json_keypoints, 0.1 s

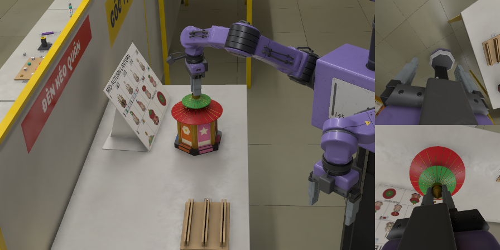R 220 -614 231, 0 0 -100, 48 88 0, 24. L 528 181 327, 0 0 -100, 0 -100 0, 94. Base. Camera 1454 718 1239, -56 -63 -54, -73 69 -5
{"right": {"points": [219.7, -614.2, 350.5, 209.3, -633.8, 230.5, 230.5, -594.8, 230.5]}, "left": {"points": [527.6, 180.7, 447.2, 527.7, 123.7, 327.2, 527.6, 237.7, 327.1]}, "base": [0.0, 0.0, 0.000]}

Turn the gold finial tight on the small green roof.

{"right": {"points": [219.8, -614.3, 349.9, 216.2, -623.6, 229.9, 223.8, -605.1, 229.9]}, "left": {"points": [527.8, 180.8, 447.2, 527.9, 123.8, 327.2, 527.8, 237.8, 327.2]}}
